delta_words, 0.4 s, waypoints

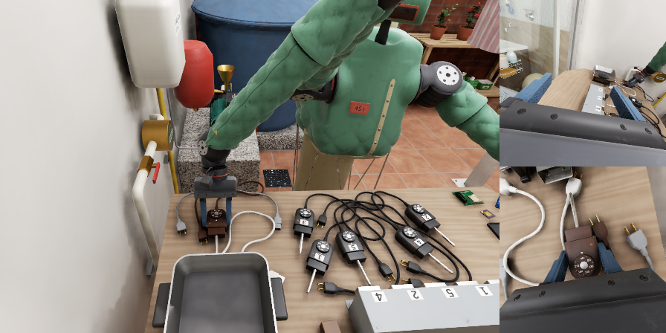R -67 618 508, 4 88 -47, -100 0 -8, 54. L 596 367 229, -95 7 -31, -31 4 95, 110. Camera 642, 3 64 77, 100 -4 0

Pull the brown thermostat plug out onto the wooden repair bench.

R right 1 down 4 away 1 tipaway 0 close 10 L right 1 away 1 tipaway 0
